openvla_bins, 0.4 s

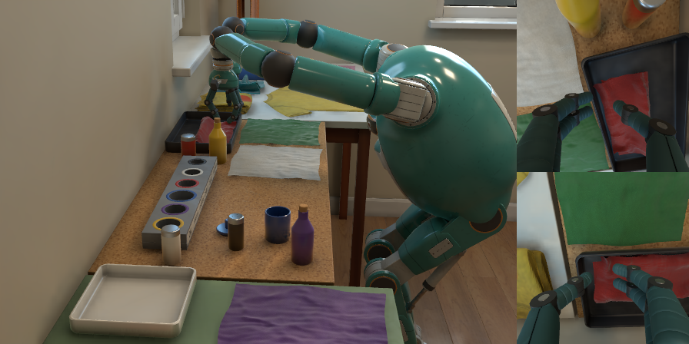R -81 -238 2132, 0 92 38, -8 38 -92, 28, tips 0 -23 145, 12 22 146, -12 22 147. L -103 -166 1945, 0 93 37, -93 -13 33, 28, tips 0 23 145, 12 -22 146, -12 -22 147. Base. Camera 663, 0 -93 -37

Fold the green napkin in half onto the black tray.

133 126 128 128 128 128 57 128 128 128 128 128 128 128 128 128 134 126 129 127 138 133 57 128 128 128 128 128 128 128 128 128 128 128 128
